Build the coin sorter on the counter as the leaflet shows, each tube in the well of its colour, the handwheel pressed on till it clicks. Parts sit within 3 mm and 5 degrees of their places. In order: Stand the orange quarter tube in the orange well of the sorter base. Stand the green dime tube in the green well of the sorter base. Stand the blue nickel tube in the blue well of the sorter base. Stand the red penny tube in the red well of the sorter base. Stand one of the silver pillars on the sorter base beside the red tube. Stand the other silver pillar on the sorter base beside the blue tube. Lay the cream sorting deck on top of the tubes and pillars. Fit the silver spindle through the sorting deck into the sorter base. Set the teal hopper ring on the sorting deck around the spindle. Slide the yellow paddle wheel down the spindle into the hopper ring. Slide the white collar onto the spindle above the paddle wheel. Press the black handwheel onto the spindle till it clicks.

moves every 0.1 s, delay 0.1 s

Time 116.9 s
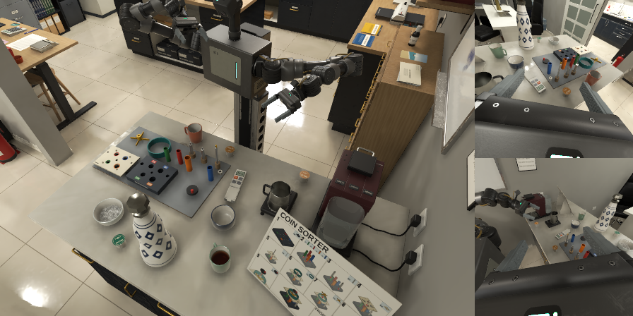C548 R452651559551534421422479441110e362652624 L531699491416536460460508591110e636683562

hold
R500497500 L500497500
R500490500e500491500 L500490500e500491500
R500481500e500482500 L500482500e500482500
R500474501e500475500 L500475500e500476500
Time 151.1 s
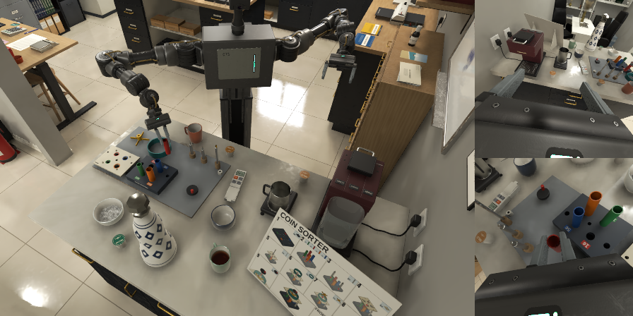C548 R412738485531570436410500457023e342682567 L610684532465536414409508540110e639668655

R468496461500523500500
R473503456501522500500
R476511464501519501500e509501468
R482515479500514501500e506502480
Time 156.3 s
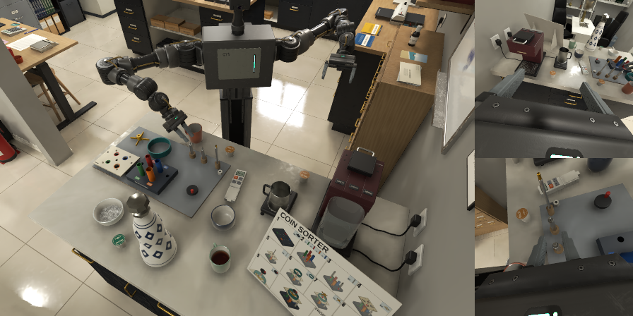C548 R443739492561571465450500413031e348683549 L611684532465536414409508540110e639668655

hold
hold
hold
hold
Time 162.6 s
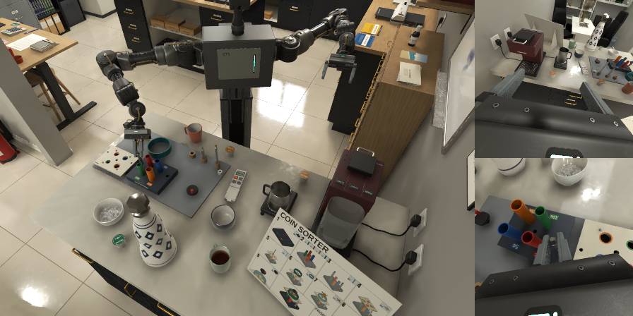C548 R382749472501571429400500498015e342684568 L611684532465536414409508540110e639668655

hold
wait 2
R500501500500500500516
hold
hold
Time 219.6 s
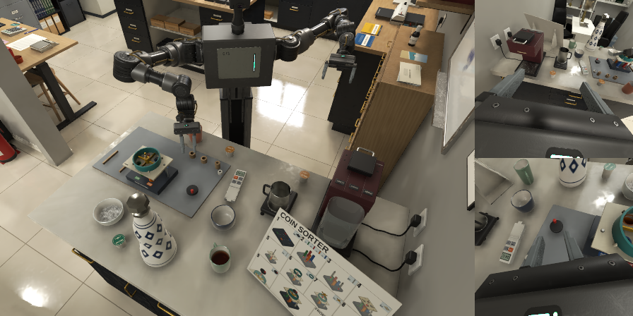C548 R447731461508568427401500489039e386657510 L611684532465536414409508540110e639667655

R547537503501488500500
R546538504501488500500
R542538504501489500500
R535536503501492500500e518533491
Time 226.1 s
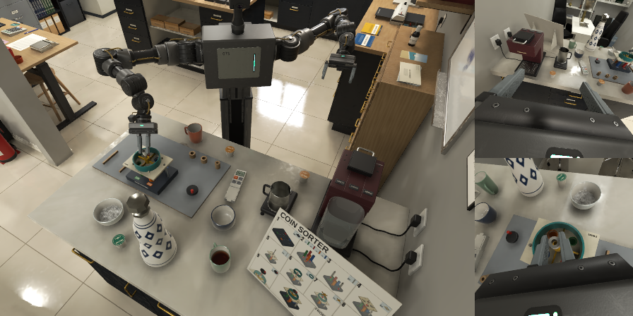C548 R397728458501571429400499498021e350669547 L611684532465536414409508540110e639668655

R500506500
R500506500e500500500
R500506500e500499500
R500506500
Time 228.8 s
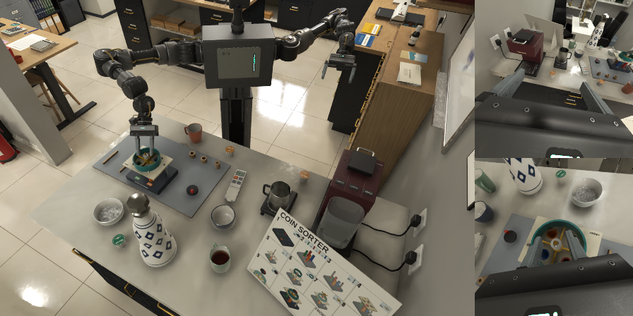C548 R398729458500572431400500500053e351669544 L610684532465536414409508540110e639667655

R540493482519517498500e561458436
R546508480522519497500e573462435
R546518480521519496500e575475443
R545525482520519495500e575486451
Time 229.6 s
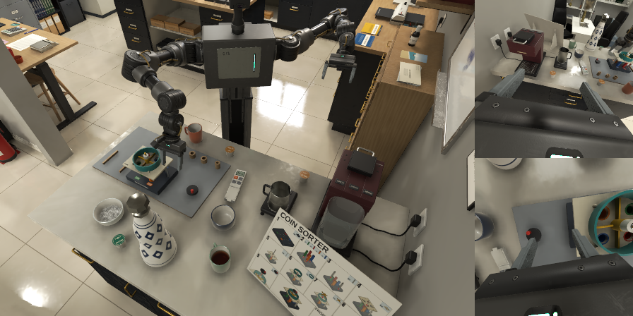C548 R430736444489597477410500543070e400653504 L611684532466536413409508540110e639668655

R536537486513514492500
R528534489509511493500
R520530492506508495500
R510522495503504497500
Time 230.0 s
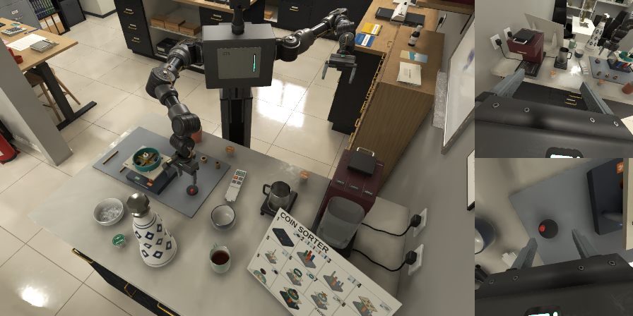C548 R444751439497600497420499560070e423666495 L611684531466537414409508540110e639668655

R504515498
R500507499
hold
hold
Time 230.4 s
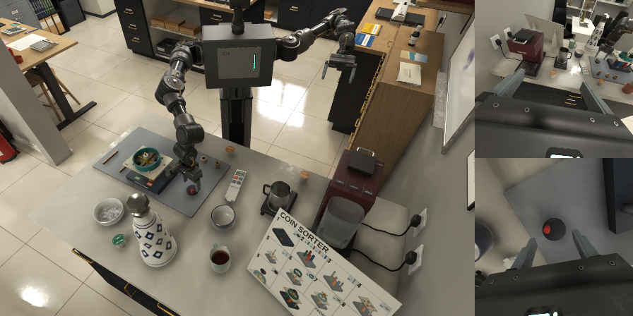C548 R447758437500600500422500563070e429673494 L611684532465536414409508540110e639668655

hold
R499506500
R499514500
R499522500
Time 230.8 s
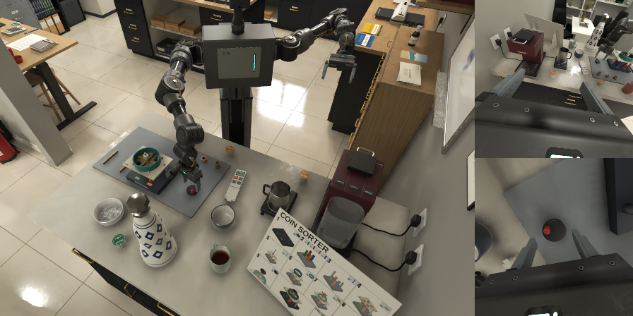C548 R447759437500600500422500563070e429673494 L611684532465536414409508540110e639668655

R499524500
R500520501
R500512500
R500505500
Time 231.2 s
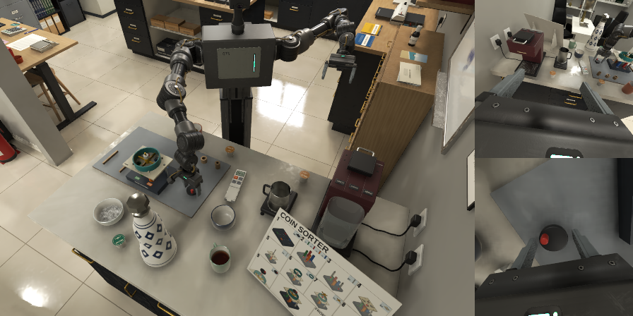C548 R447767437500600500422500563070e429679494 L611684532465536414409508540110e639668655

R500502500
hold
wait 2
R500500500500500500460
R500499500500500500460
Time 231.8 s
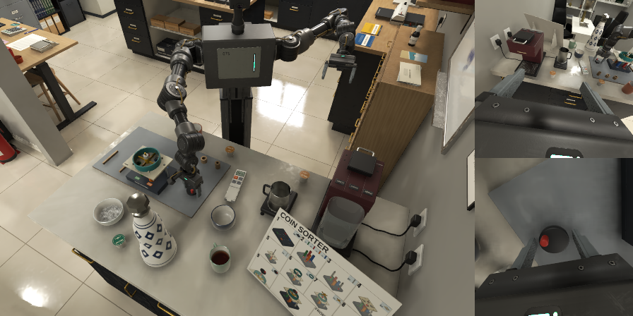C548 R447768437500600500422500563070e430680494 L611684532465536414409508540110e639668655

R500500500500500500460
R500500500500500500460
R500500500500500500460
R500500500500500500490
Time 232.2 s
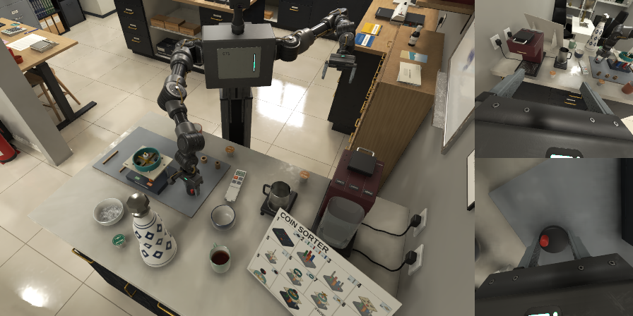C548 R447768437500600500422500563052e430680494 L611684532465536414409508540110e639668655

R500496500500500500490
R500488500500500500490
R497474501500499500500
R493459504500496500500
R485450507500493500500
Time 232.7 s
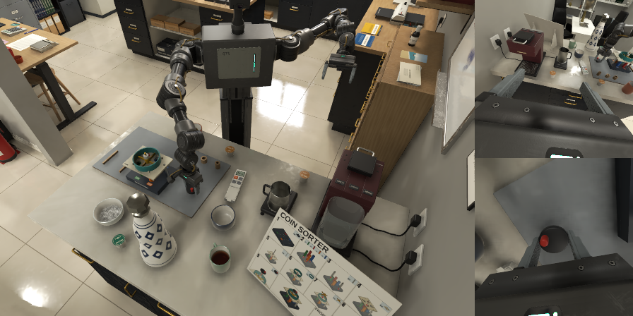C548 R447764437500600500422500562052e429677494 L611684531465536414409508540110e639668655

R478447511500489500500
R471450514501486500500e466455514
R465454516501483500500e465456517
R461458519501480500500e463460520
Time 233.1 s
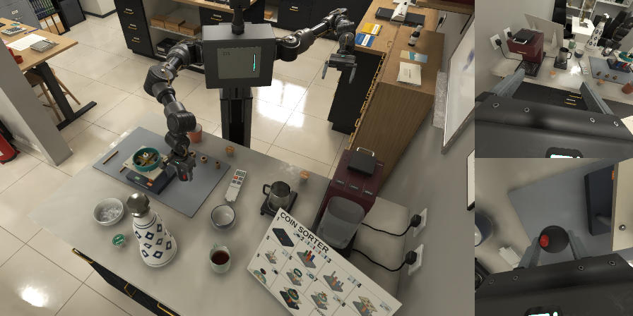C548 R439744441499600499414500551052e417661497 L611684532465536414409508540110e639668655

R458462520501479500500e462467522
R455466521501477500500e462471524
R454470522500476500500e463475525
R452475522500476500500e464479526
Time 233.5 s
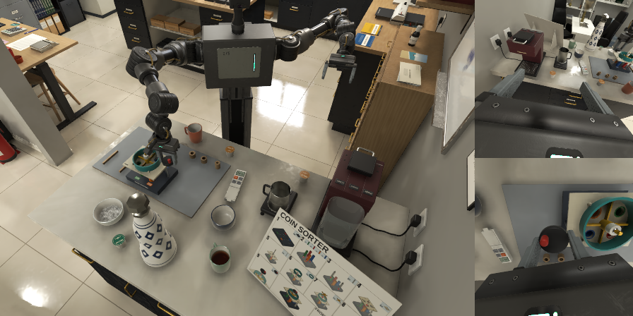C548 R423728449500600500403500524052e402647506 L611684532465536414409508540110e639667655

R451479523500475500500
R455487521501477500500
R462498518501481500500
R474506512501487500500
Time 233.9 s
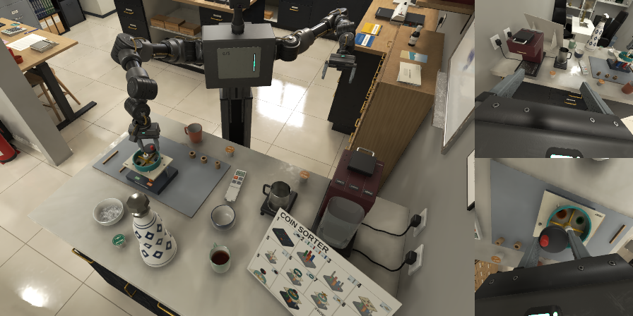C548 R404720458500600499400500491052e387640517 L611684532465536414409508540110e639667655

R487510505500493500500
R497509502
R500506500
hold
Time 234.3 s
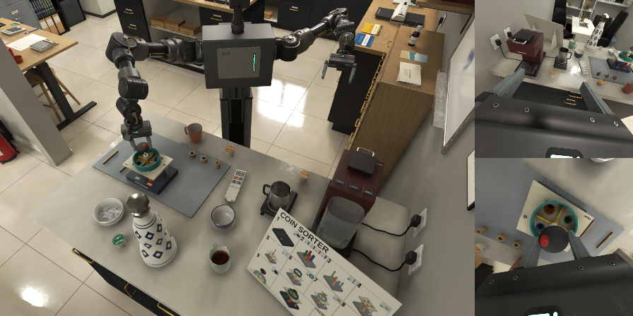C548 R397723461500600500402500478052e382641520 L610684532465536414409508540110e639667655

hold
hold
hold
R500502500
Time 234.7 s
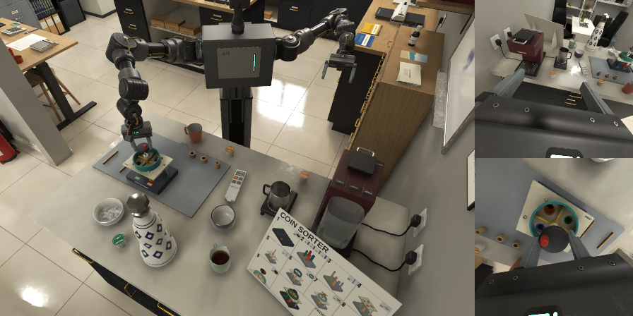C548 R397723461500600500402500478052e382641520 L611684532465536414409508540110e639667655

R500504500
R500506500499499500500
R500506500
R500506501
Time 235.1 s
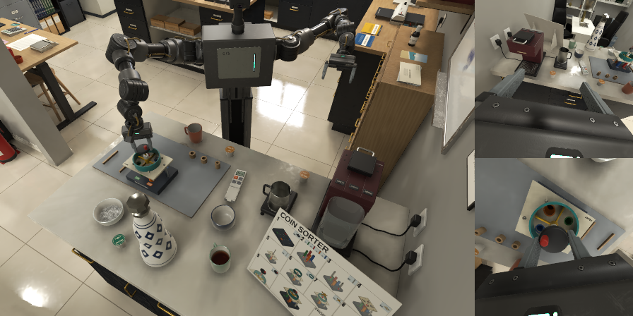C548 R397725461500600499403500478052e381642520 L611684532465536414409508540110e639667655

R500506500
R500505500
R500505500
R500505500
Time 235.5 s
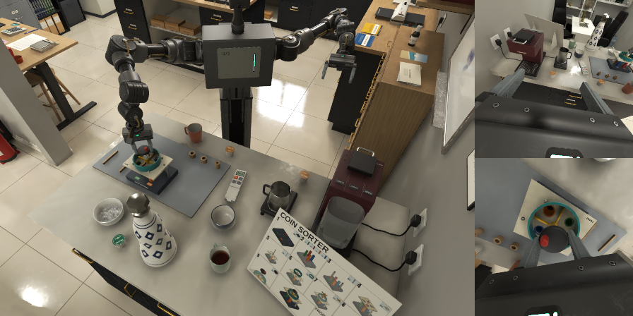C548 R397727461500600499403500477052e381643519 L611684532465536414409508540110e639667655

R500505500
R500505500
R500505500
R500506500
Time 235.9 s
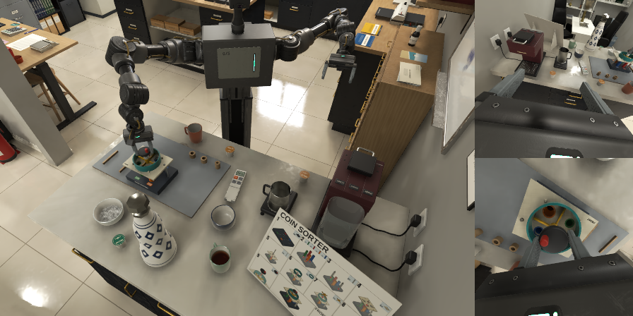C548 R397729461500600499403500477052e380644519 L611684532465536414409508540110e639667655

R500508500
R500510500
R499512499
R498514499501500500500
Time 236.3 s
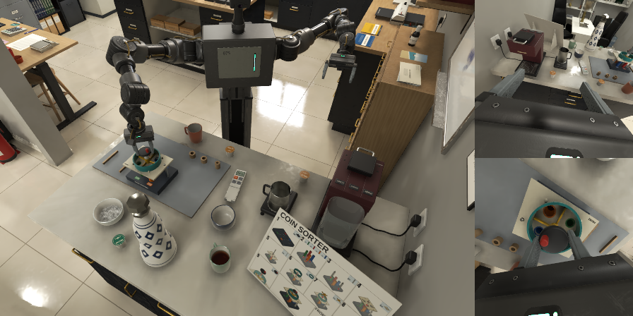C548 R397730461500600498403499477052e380645519 L611684532465536413409508540110e639667655

R498515499
R499502498500500500500
R498502498
R498502498501500499500
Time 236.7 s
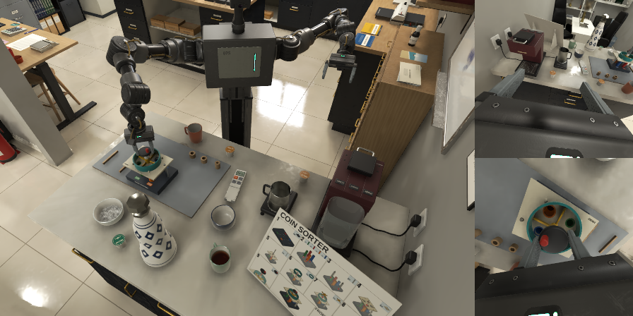C548 R397730461499600498403499477052e380645519 L611684532465536413409508540110e639668655

hold
hold
hold
R500502500
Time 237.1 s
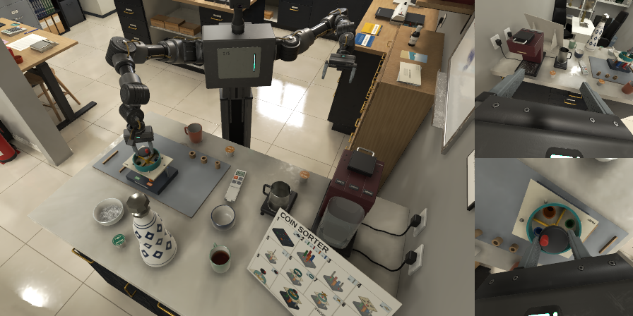C548 R397730460500600498403499477052e380645519 L611684532465536413409508540110e639668655

hold
R499501500
R500500501500500499500
R500499501
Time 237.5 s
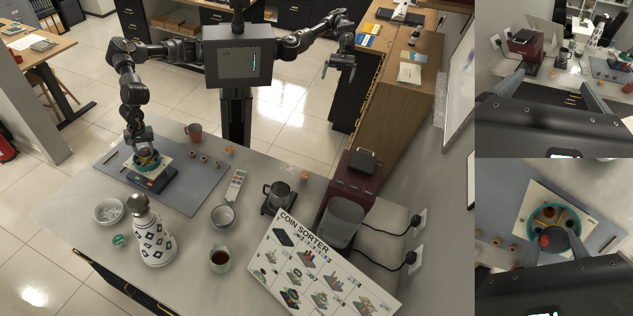C548 R397730460500600498403499477052e380645519 L611684532465536414409508540110e639667655

hold
R500501500
R500502500
hold
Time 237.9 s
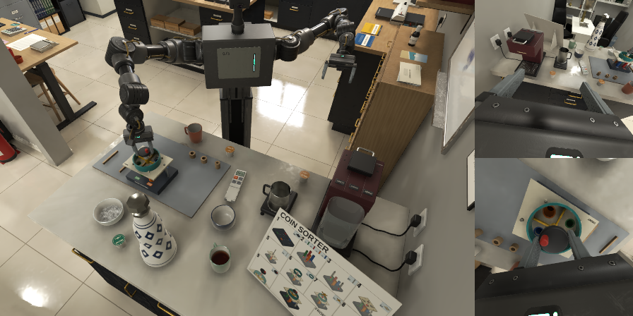C548 R397730461500600499403500477052e380645519 L610684532465536414409508540110e639667655

hold
hold
R500500499
hold
R500500500
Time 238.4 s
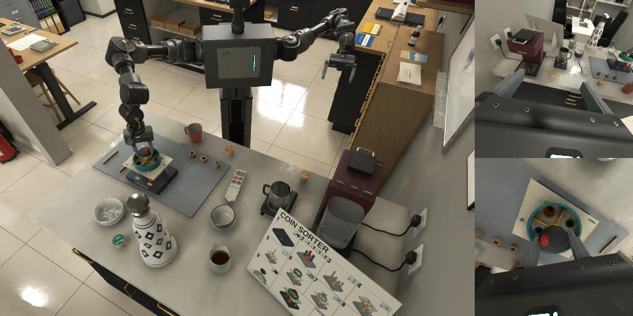C548 R397730461500600498403500477052e380645519 L611684532465536414409508540110e639667655

hold
R500501500500500500518
hold
hold
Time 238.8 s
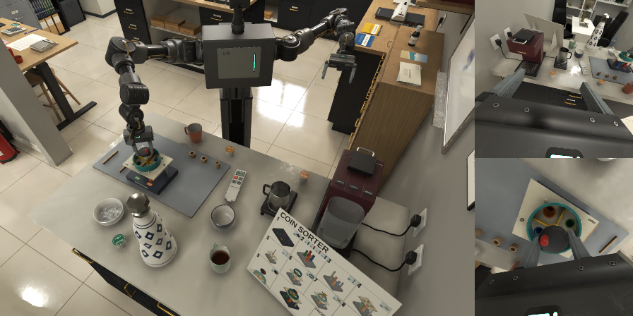C548 R397730461500600499403500477052e380645519 L611684532465536414409508540110e639667655

hold
hold
hold
R500493500
R500486500
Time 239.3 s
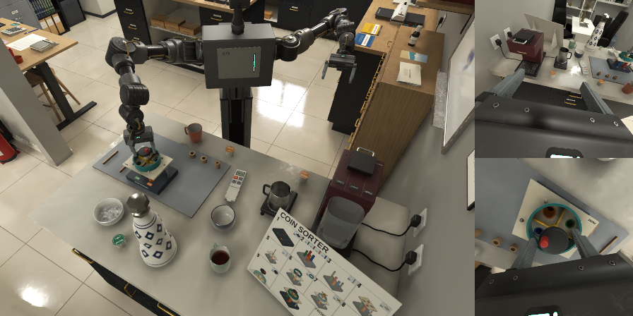C548 R397730460500600499403500477070e380645519 L611684532465536414409508540110e639667655

R502477503497503499500
R504473509492507499500
R506470519485513498500
R508470527479517498500
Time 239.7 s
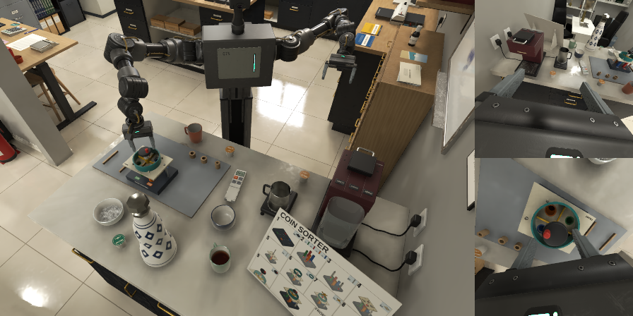C548 R398722462501600494402500482070e377641523 L611684531465537414409508540110e639667655

R508473531477520498500
R508480529477520500500
R508491524480517501500e484500524
R507500519484513502500
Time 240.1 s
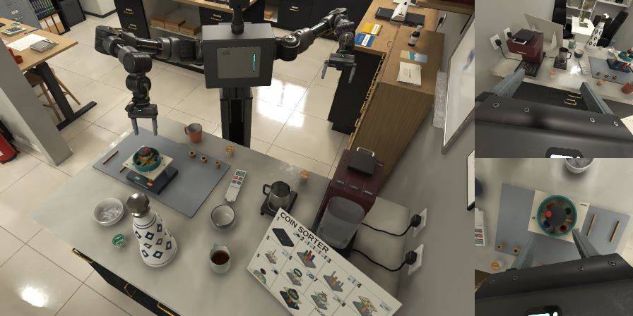C548 R401712473497593465400500507070e362641541 L610684532465536413409508540110e639667655

R504507512491508501500
R501510506496504500500
R500508502
hold
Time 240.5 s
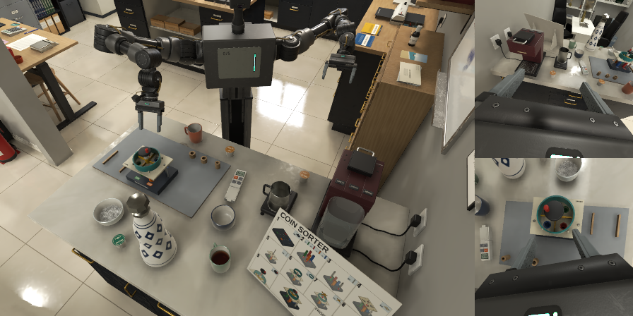C548 R403713478490587451402500520070e360642544 L611684532465536414409508540110e639667655

R500501500
hold
hold
hold
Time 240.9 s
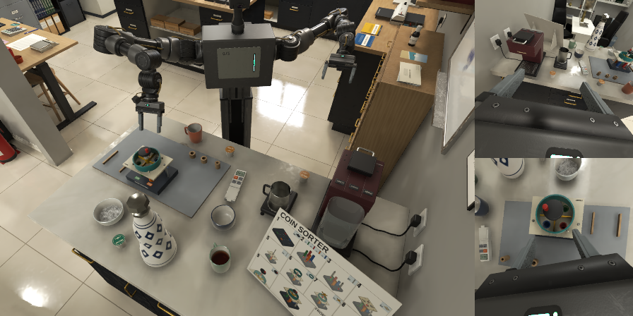C548 R403714478490587451402500520070e360642543 L611684532465536414409508540110e639667655

hold
hold
hold
hold
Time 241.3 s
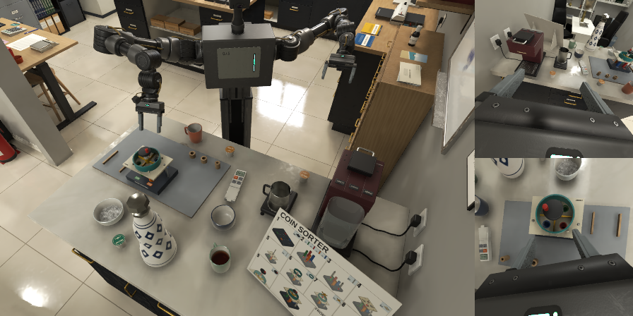C548 R402714478490587451402500520070e360642543 L610684532465536414409508540110e639667655

hold
hold
hold
hold
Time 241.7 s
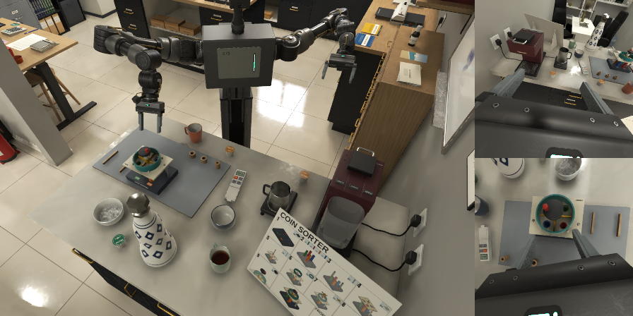C548 R403714478490587451402500520070e360642543 L611684532465536414409508540110e639667655

hold
hold
hold
hold
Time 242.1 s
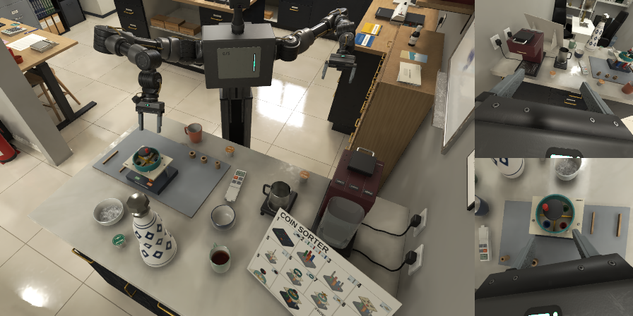C548 R403714478490587451402500520070e360642543 L611684532465536414409508540110e639667655

done
